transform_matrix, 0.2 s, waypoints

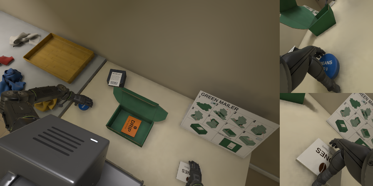R 279 -363 13, 1 9 -100, 98 19 3, 81, tips 13 -25 94, 18 105 94, 3 106 95, -11 107 91, -25 102 74. L 335 435 12, 0 -2 -100, -41 91 -2, 81, tips 13 19 99, 18 -93 102, 3 -93 103, -10 -94 100, -24 -93 82. Base. Camera 141 -112 1036, 41 22 -89, 48 -88 1
right matrix: -0.193 0.981 0.009 0.279 0.978 0.192 0.086 -0.363 0.082 0.025 -0.996 0.013; gripper: 0.081; thumb: 0.013 -0.025 0.094; index: 0.018 0.105 0.094; middle: 0.003 0.106 0.095; ring: -0.011 0.107 0.091; little: -0.025 0.102 0.074
left matrix: -0.912 -0.411 0.003 0.335 -0.411 0.911 -0.021 0.435 0.006 -0.021 -1.000 0.012; gripper: 0.081; thumb: 0.013 0.019 0.099; index: 0.018 -0.093 0.102; middle: 0.003 -0.093 0.103; ring: -0.010 -0.094 0.100; little: -0.024 -0.093 0.082
base: 0.000 0.000 0.000

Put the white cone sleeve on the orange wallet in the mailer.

right matrix: -0.193 0.981 0.009 0.279 0.978 0.191 0.085 -0.363 0.082 0.025 -0.996 0.011; gripper: 0.080; thumb: 0.013 -0.028 0.093; index: 0.017 0.106 0.093; ring: -0.011 0.107 0.092
left matrix: -0.911 -0.411 0.005 0.335 -0.411 0.911 -0.017 0.435 0.003 -0.017 -1.000 0.011; gripper: 0.077; thumb: 0.013 -0.001 0.104; index: 0.018 -0.084 0.105; middle: 0.003 -0.087 0.104; little: -0.024 -0.092 0.083
